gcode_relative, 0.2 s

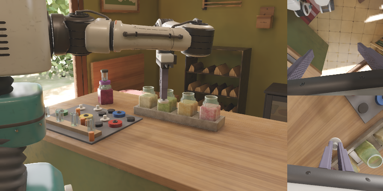R 273 -580 146, 0 1 -100, 97 -25 0, 15. L 316 197 289, 0 0 -100, 0 100 0, 128. Base. Camera -701 -144 439, 91 -33 -27, -34 -94 0

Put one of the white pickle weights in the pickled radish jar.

T1 G91 G1 X-9.4 Y-45.9 Z9.8 A0.0 B0.0 C-3.2 S10.3
